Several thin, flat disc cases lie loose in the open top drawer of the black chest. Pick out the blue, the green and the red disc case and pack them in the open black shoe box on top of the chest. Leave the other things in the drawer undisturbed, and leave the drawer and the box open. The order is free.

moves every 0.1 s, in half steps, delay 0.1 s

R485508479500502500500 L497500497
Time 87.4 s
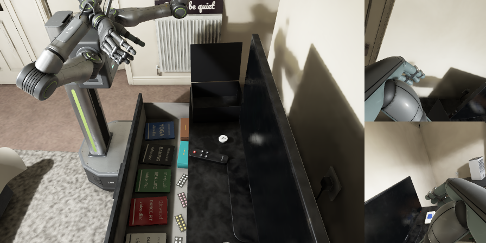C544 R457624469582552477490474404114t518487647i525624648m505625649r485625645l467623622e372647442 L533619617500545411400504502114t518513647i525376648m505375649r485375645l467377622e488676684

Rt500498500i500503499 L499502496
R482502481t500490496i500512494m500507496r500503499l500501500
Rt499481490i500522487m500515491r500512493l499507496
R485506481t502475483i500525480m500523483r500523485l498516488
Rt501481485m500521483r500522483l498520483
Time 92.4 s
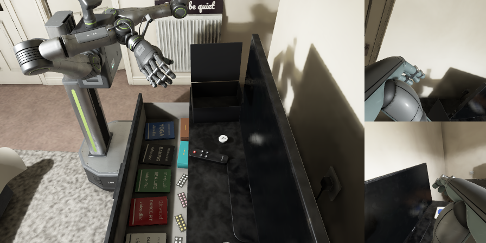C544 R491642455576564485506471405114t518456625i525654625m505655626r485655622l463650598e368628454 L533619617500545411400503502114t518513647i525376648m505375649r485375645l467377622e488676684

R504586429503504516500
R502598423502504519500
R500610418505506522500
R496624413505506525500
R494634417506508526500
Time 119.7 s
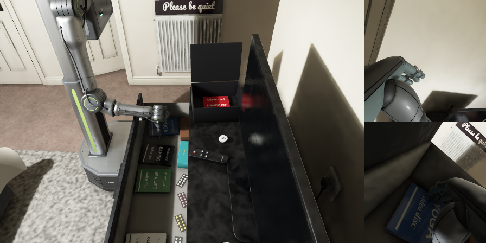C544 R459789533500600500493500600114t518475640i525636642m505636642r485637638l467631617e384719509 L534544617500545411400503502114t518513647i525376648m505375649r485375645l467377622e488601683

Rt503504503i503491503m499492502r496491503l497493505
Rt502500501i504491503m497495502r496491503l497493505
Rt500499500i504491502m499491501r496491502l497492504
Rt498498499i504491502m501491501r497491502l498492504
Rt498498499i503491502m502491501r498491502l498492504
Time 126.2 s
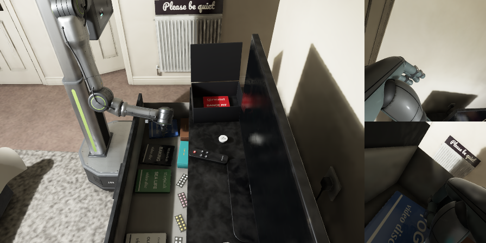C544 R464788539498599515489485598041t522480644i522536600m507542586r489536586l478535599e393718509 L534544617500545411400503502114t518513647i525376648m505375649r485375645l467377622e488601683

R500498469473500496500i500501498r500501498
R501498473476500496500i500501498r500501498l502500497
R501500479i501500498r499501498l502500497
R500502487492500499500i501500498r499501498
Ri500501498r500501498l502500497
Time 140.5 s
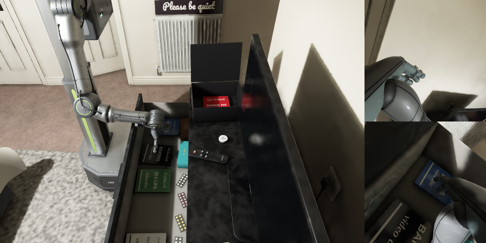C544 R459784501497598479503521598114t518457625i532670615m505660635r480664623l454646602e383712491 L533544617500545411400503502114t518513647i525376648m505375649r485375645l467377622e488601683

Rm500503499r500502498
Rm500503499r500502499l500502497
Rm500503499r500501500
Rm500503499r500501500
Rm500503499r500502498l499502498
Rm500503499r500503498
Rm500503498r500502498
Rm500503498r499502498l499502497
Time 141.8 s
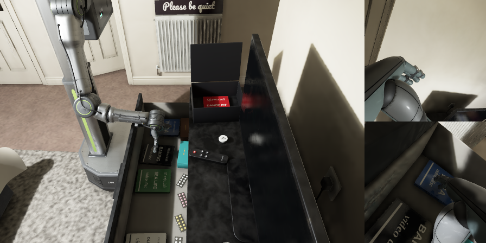C544 R459786501497598479503521598114t518457625i532671615m505672629r479672617l454648600e383713492 L533544617500545411400503502114t518513647i525376648m505375649r485375645l467377622e488601683

R500544500m500502499
R499536498m500502498r500499501
R497532497m500502499
R494526489m499498503
R490520482m498497504
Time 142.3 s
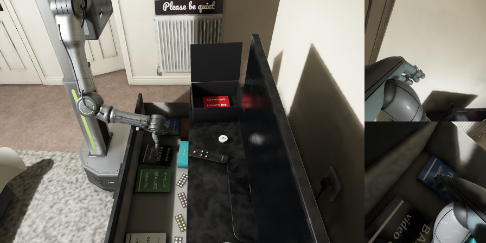C544 R459792501497598482504518598114t518457625i532671615m506681622r479672616l454647600e385713493 L533544617500545411400503502114t518513647i525376648m505375649r485375645l467377622e488601683

R488516476m498497504
R486514470m499497504
R485512466m500498504
R484510464m503498504
R485508466m504495506
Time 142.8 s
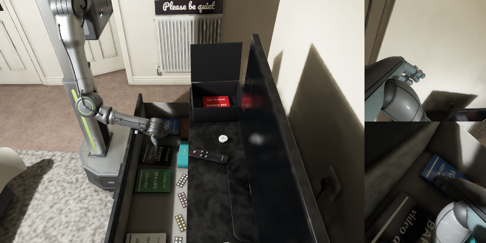C544 R458793498497598482504518598114t518457625i532671615m503687616r479672616l454647600e385712491 L533544617500545411400503502114t518513647i525376648m505375649r485375645l467377622e488601683

R485506469m506495507
R487498475m506494507
R490488482m504494508
R494476489m500494508
R496466495m496495507
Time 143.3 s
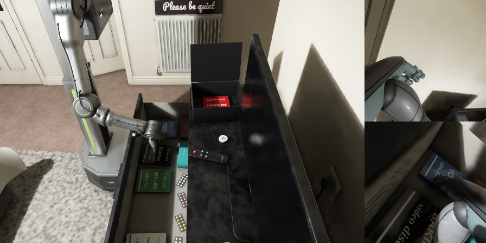C544 R455792493497598481504519598114t518457625i532671615m510685619r479672616l454647600e382711487 L533544617500545411400503502114t518513647i525376648m505375649r485375645l467377622e488601683

R499456498m493502498
R499450498m496503497
R499462498m500503497
Rm502502498
Rm501502497
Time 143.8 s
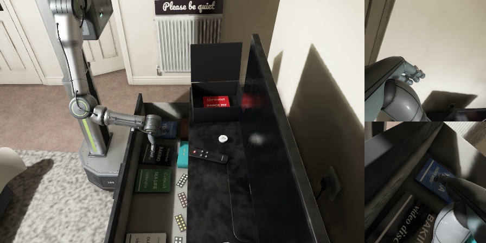C544 R455783493497598479503521598114t518457625i532671615m504684620r479672616l454647600e380709485 L533544617500545411400503502114t518513647i525376648m505375649r485375645l467377622e488601683

Rm500501498
Rm500503496
Rm500503496
Rt500502502i494474521m500488511r504480515l510501499
Rt500506504i493467524m500451524r506466521l511498503
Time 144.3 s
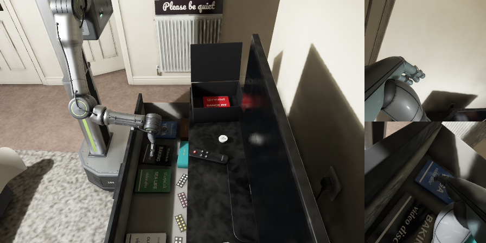C544 R455782493497598479503521598114t518457625i531669617m505686618r479671617l454647600e380709485 L533544617500545411400503502114t518513647i525376648m505375649r485375645l467377622e488601683

Rt500508508i495473518r505472515l509495506
Rt500510509l504492509
Rt500511509l502492509
Rt501506506i500500499m500498501l501493507
Rt500501499i500498501m500497501
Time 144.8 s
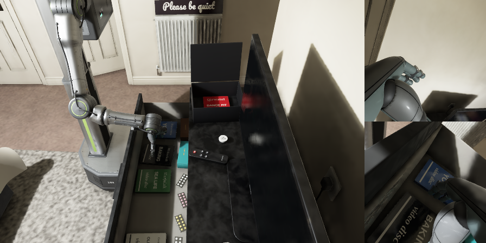C544 R455782493497598479503521598114t518471638i525637640m505638641r485639636l466639611e380709485 L533544617500545411400503502114t518513647i525376648m505375649r485375645l467377622e488601683

Rt500494496i500500501m500501500l500499501
Rt500499498
Ri500501500m500502500
Rt500503501
Rt500504502i500499500m500499500
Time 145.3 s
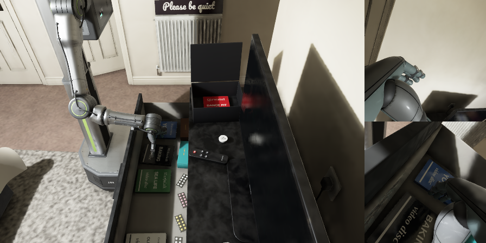C544 R455782493497598479503521598114t518470637i525637641m505638641r485639636l467636613e380709485 L533544617500545411400503502114t518513647i525376648m505375649r485375645l467377622e488601683

Rt500506503i500496501m500497500
Rt500501501i500501500m499500500
Rt500500501m500501500
Rt500499500i500502499
hold
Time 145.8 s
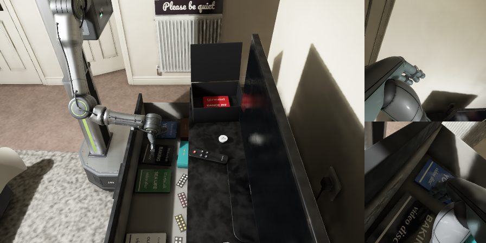C544 R455782493497598479503521598114t518474639i525637641m505637641r485639636l467636613e380709485 L533544617500545411400503502114t518513647i525376648m505375649r485375645l467377622e488601683

hold
R501498517504500499500
R506494539506500498500
R512486571510500497500
R515480594513502497500
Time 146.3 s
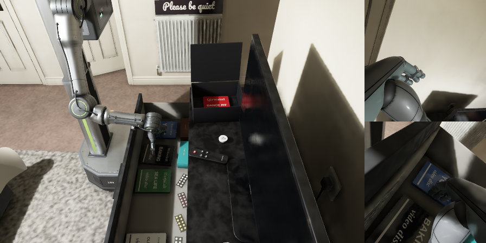C544 R456781498498598482504518598114t518474639i525637640m505638641r485638636l467636613e380710487 L533544617500545411400503502114t518513647i525376648m505375649r485375645l467377622e488601683

R517476613516502497500
R518478623519502498500
R519484627519502498500
R519494624519502498500
R516518611519502498500
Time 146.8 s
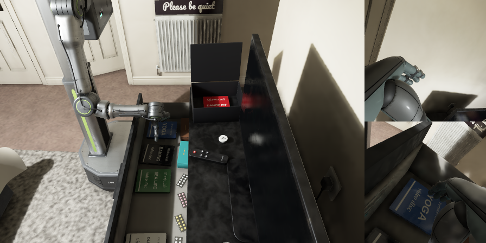C544 R460777520499600491505509599114t518474639i525637640m505638641r485638636l467636613e380715496 L533544617500545411400503502114t518513647i525376648m505375649r485375645l467377622e488601683

R513540595517502499500
R508556560
R503558532
R500544510
hold
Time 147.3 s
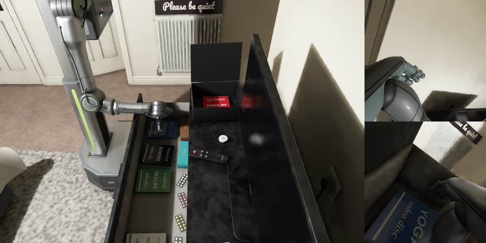C544 R462786535499600500506500600114t518474639i525637640m505638641r485638636l467636613e383720509 L533544617500545411400503502114t518513647i525376648m505375649r485375645l467377622e488601683

hold
hold
hold
hold
R497518497
R499532496
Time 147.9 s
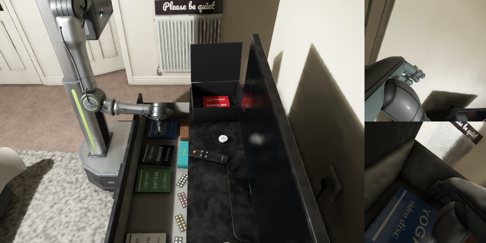C544 R462787535500600500506500600114t518474639i525637640m505638641r485638636l467636613e383720510 L533544617500545411400503502114t518513647i525376648m505375649r485375645l467377622e488601683

R497540497
R499540498
R499538498
R499534498
hold
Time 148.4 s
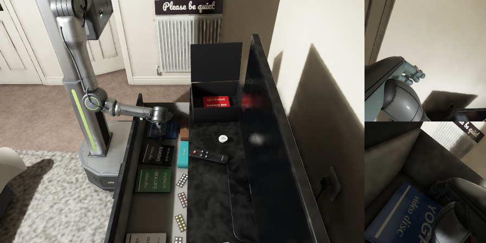C544 R462794535499600500506500600114t518474639i525637640m505638641r485638636l467636613e385720511 L533544617500545411400503502114t518513647i525376648m505375649r485375645l467377622e488601683

R499514498
hold
hold
hold
Rt500502501i500498501m500498501r500498501l500497502
Rt500505503i500495503m500495503r500495504l500494505
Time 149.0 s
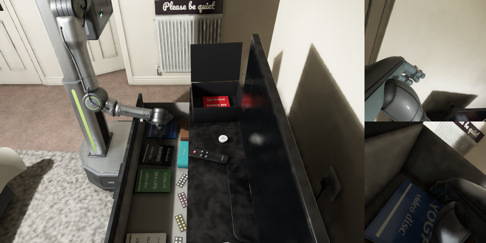C544 R462796535500600501506499600114t518474639i525637640m505638641r485638636l467636613e386720511 L533544617500545411400503502114t518513647i525376648m505375649r485375645l467377622e488601683

Rt500508505i500492505m500492505r500492505l500492506
R497506497497498500500t500510506i500490506m500488507r500490506l500491507
Ri500490506m499487507r500490505l500491506
R498510494t500496497i500501499m499485505r500498501
Rt499513503i500496500m500496499r500499500l500501500
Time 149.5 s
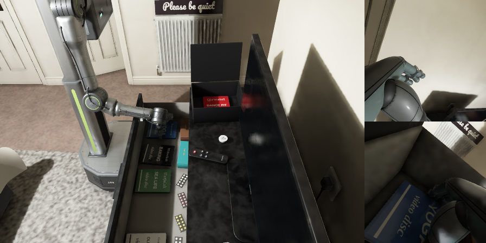C544 R462794536501600502505498600114t518477643i525630646m505634646r485628644l467622623e386720511 L533544617500545411400503502114t518513647i525376648m505375649r485375645l467377622e488601683

Rt499522506i500493502m500496499r500499500
Rt500527506i500489503m500493500
Rt500523505i499487504r500496501
Rm500493502r500494501
hold
